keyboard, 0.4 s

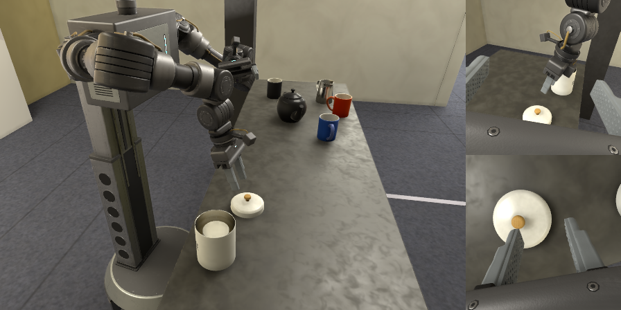R 15 523 739, 29 95 -10, -38 1 -93, 45. L 16 317 1017, 10 7 -99, -98 17 -9, 110. Camera 651, 0 51 86, 100 0 0

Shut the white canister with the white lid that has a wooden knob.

R> d13 f27 w33 k2 q5 l4
